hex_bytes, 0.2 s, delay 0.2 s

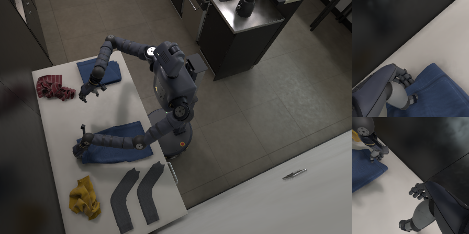R -431 1278 700, 0 100 -1, -83 0 -55, 69, tips 15 4 125, 21 89 125, 4 89 126, -13 90 122, -28 92 108. L -477 1455 383, 9 100 3, 91 -9 40, 27, tips 15 -27 124, 21 -69 126, 4 -68 125, -12 -69 122, -28 -71 109. Base. Camera 2252, 10 90 42, 99 -11 0

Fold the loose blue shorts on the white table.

80080080080080080046180080080080080080080080080080080080080080080080581C8037CF806802FFF81E6FD7857F38937D080D8567E48008127F47FF810801800800800
